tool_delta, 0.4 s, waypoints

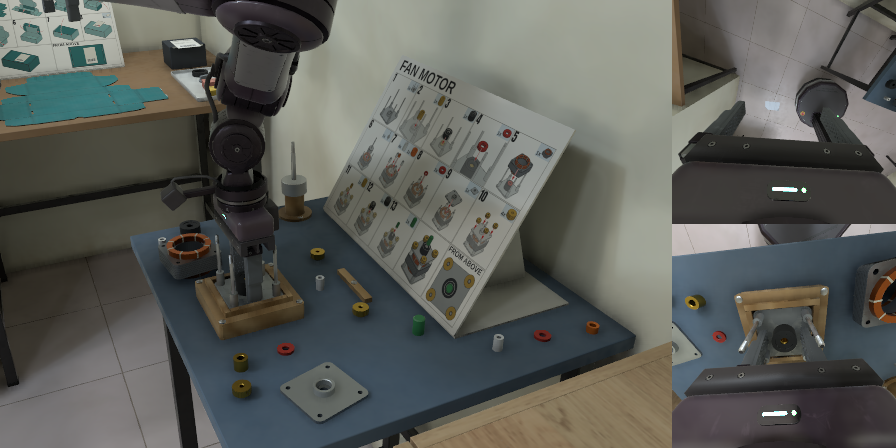R -121 505 810, 0 100 0, -43 0 90, 46. L -517 236 1340, 0 100 0, 66 0 -75, 110. Base. Camera 546, 0 46 89, 100 0 0

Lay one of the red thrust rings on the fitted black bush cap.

R500500491500500499499 L500500500500500500500 B500500500
